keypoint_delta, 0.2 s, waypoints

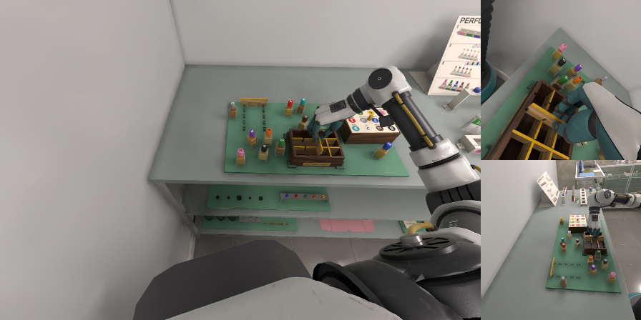R 260 494 438, -3 100 3, -100 -3 5, 0, tips 14 39 124, 24 54 126, 6 55 126, -10 42 57, -22 41 52. Base. Camera 579, 1 82 57, 100 -1 0

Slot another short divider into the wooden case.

R500508500t501508497i499496498m501497498r500500500l501499501 B500500500
